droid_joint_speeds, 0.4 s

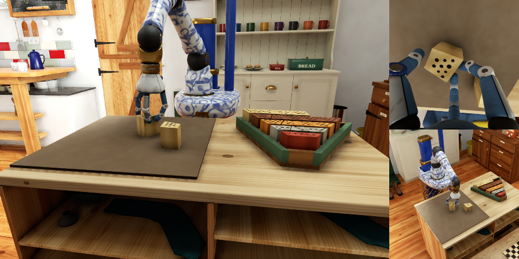R joints 22 37 19 92 -19 56 -54, 548 -91 72, -4 -7 -100, 51 85 -8, 54, tips 0 -70 147, 15 9 147, -15 9 147. Torso joints 480. Base. Camera 1320 185 285, -94 -16 -30, -16 99 -2

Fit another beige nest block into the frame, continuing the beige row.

[0.00, 0.00, 0.00, 0.00, 0.00, 0.00, 0.00, 0.69, 0.000, 0.039, 0.000, 0.000, 0.000, 0.000, 0.000, 0.000, 0.000, 0.000, 0.000, 0.000, 0.000]
